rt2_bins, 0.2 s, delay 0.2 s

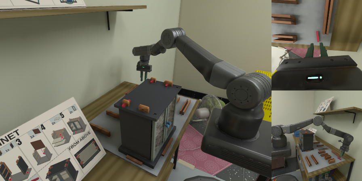R 705 -345 79, -3 14 -99, 99 15 -1, 20. Base. Camera 146 674 614, 46 -75 -48, -85 -52 -2

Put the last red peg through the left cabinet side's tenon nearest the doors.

0 128 128 128 128 128 128 208 128 128 128
